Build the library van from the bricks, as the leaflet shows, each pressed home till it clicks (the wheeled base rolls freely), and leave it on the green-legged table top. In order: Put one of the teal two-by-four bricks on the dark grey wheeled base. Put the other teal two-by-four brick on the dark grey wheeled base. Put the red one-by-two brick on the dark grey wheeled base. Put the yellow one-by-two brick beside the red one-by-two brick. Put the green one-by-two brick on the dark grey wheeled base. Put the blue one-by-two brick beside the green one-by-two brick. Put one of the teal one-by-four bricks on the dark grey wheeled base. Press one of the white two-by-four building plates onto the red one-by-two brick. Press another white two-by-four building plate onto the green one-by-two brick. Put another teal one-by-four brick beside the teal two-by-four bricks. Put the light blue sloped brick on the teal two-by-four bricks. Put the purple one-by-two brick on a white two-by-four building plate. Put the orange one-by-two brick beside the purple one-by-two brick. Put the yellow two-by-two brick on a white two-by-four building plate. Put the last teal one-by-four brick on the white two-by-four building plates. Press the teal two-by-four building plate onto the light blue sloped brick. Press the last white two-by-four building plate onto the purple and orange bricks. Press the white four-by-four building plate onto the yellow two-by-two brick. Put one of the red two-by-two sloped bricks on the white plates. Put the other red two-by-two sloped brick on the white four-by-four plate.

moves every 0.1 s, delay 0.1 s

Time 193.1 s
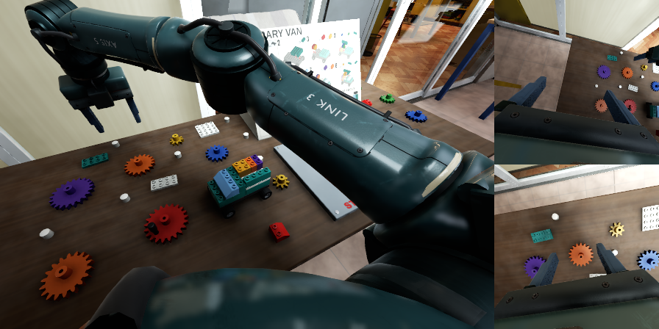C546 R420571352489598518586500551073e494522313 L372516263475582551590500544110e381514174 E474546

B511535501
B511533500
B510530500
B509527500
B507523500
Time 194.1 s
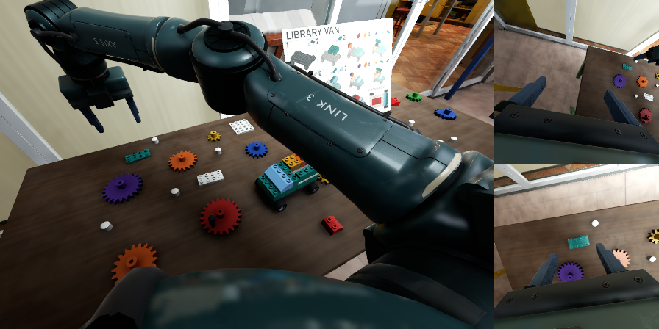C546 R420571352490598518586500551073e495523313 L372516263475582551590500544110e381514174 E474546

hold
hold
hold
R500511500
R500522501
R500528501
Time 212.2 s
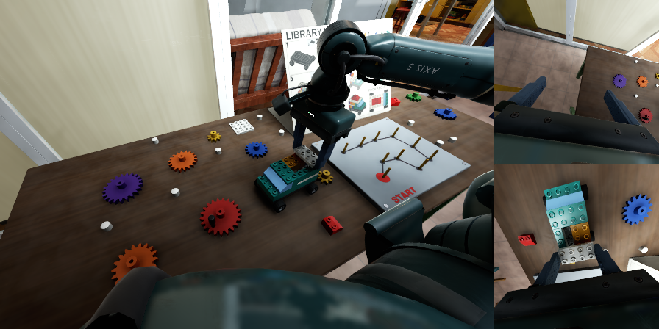C546 R532578331500600500448500585063e605531313 L372516263475582551590500544110e381514174 E474546

R500503499
R501501498
R501502499
R501503500
R500509500
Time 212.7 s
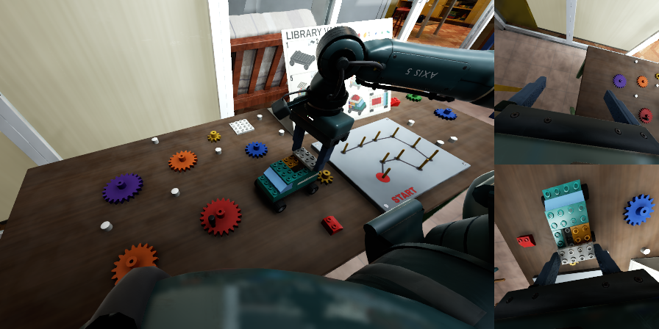C546 R533579331500600501448500585063e605531313 L372516263475582551590500544110e381514174 E474546

R500515501
R500514501
hold
R501507501
R501502501
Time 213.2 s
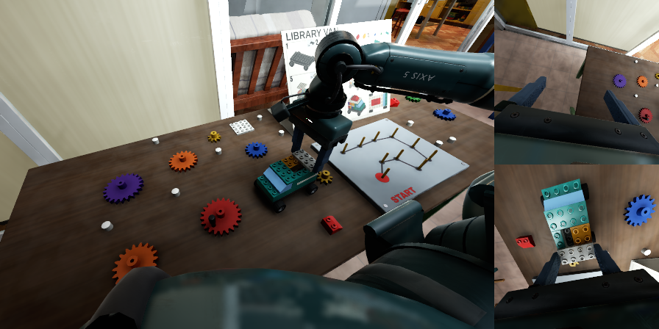C546 R532580331500600501448499585063e605532313 L372516263475582551590500544110e381514175 E474546

R500501501
hold
hold
hold
hold
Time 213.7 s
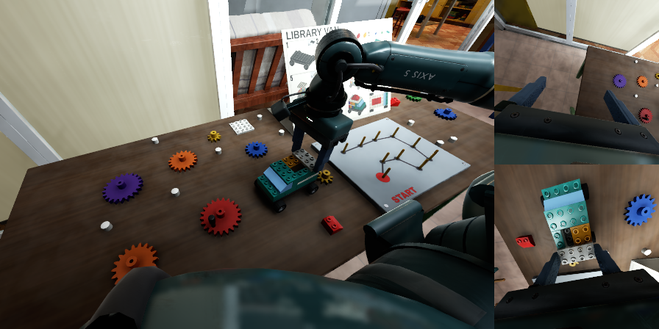C546 R532580331500600500448500585063e605531313 L372516263475582551590500544110e381514174 E474546

R500501500
R500501500500500500511
hold
hold
hold
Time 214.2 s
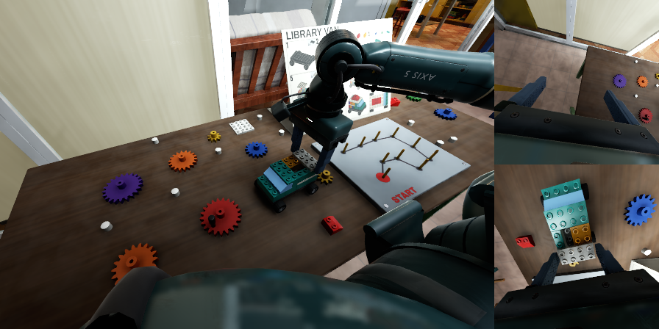C546 R532580331500600500448500585074e605531313 L372516263475582551590500544110e381514174 E474546

R500495500
R500487500
R495484508
R486489522500501500500e485489514
R478495533e476488521
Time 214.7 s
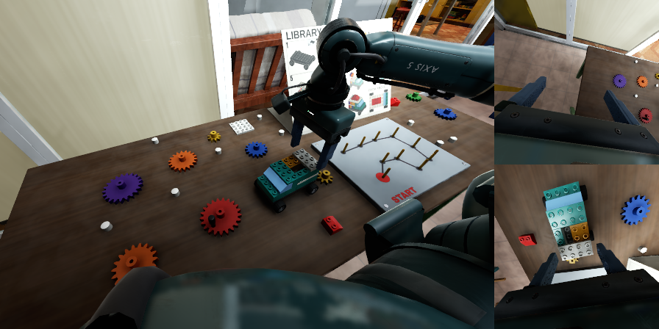C546 R531575333500600500448500585074e602529316 L372516263475582551590500544110e381514174 E474546

R474498539500501500500e472491523
R472500542500501501500e468492523
R472501543500501500500
R472501542500501500500
R472500542
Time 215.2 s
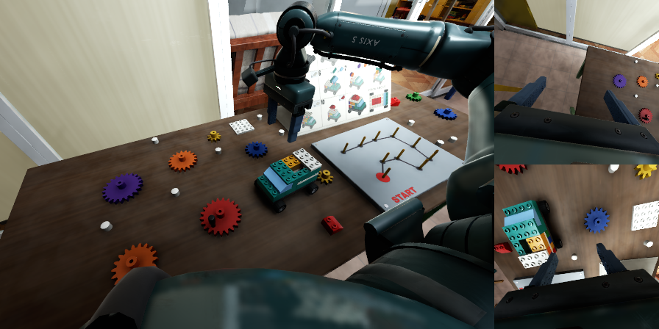C546 R516574355500600499450501587074e584525328 L372516263475582551590500544110e381514174 E474546

R472500543501501500500
R472500543501502500500
R473503542
R473506542
R476514537500501500500
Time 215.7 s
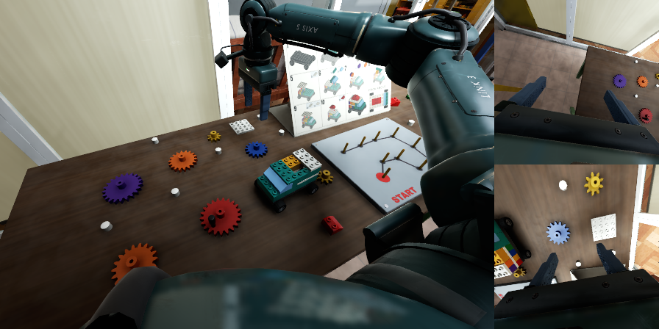C546 R501575378500600500452501588074e560525335 L372516263475582551590500544110e381514174 E474546

R481524529
R488528519501501500500
R494524511
R498517505
R499510502
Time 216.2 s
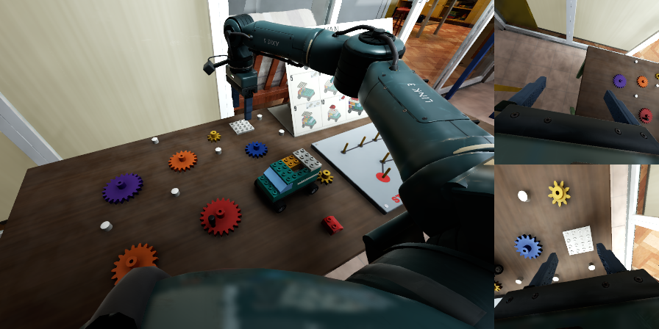C546 R494586389500600500453501588074e547531337 L372516263475582551590500544110e381514174 E474546

R500504500
hold
hold
hold
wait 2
R499513501
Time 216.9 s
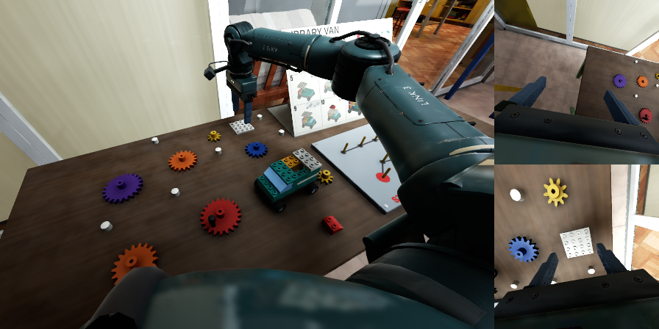C546 R494588389500600500453500588074e547531337 L372516263475582551590500544110e381514174 E474546

R499525502
R500526501
R500518501
R500511500
R500506500
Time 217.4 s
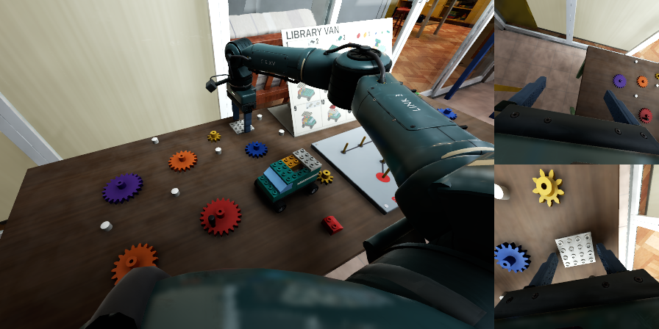C546 R493598390500600500453500588074e546536337 L372516263475582551590500544110e381514174 E474546

R500502500
hold
R500500500500500501478
hold
hold
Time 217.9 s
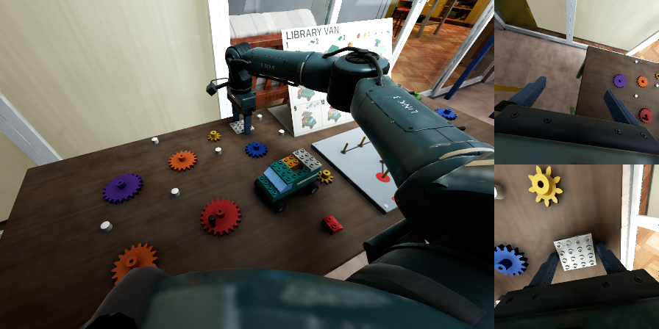C546 R493599390500600500453500588069e547537337 L372516263475582551590500544110e381514174 E474546

hold
hold
hold
R500491500
R500480499e501488500
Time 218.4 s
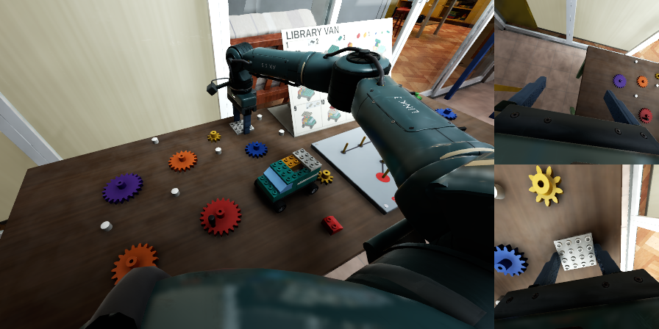C546 R493598390500600500453500588063e547536337 L372516263475582551590500544110e381514174 E474546

R499469494e505481499
R499464488500499499500
R499460481500498499500
R499459476500498500500
R499463469499498500500
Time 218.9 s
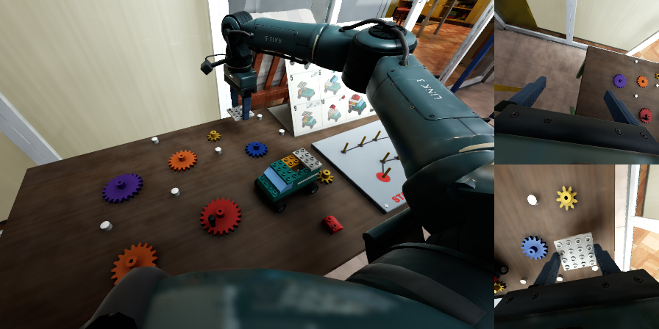C546 R493578382500600501451499587063e553525336 L372516263475582551590500544110e381514174 E474546

R498470463499498500500
R497482457
R497492453500499500500
R498498455499498500500
R498500461
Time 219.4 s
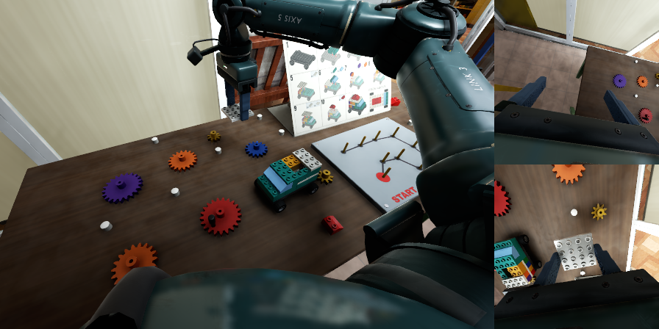C546 R492569359500600501448500586063e563520334 L372516263475582551590500544110e381514174 E474546

R498501470499499500500
R498501478
R499500488
hold
hold
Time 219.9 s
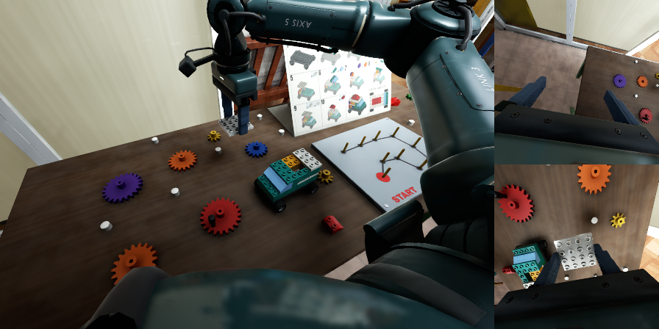C546 R492569349500600500448500585063e565520334 L372516263475582551590500544110e381514174 E474546

hold
B496498500
B486493500
B473487500
B460482500
B452478500
